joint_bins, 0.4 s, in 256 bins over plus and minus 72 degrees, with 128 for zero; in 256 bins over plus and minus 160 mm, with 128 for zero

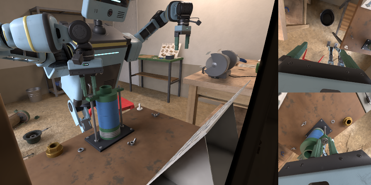R joints 145 60 -106 118 -73 91 86, 426 -284 229, 1 0 -100, -49 -87 -1, 22. L joints -1 132 42 99 127 -91 34, 455 335 349, 0 0 -100, 0 -100 0, 110. Torso joints 418. Base. Camera 935 -555 422, -65 68 -34, 73 68 -2

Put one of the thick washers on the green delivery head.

126 128 127 129 126 127 128 27 128 128 128 128 128 128 128 255 128 128 128 128
